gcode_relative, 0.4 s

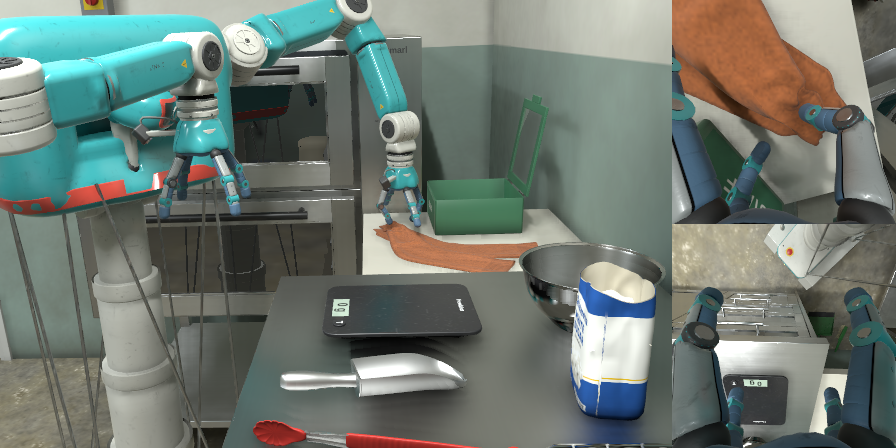R 290 16 220, 0 0 -100, 0 100 0, 126, tips 0 -73 123, 72 0 123, 0 72 123, -72 0 123. L 184 600 34, 0 0 -100, -47 -88 0, 42, tips 0 27 123, 98 0 106, 0 -28 123, -98 0 106. Base. Camera 1098 -490 460, -69 66 -29, 70 71 -4

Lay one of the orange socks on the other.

T2 G91 G1 X56.5 Y-29.2 Z31.5 A-0.2 B-0.4 C8.5 S43.1
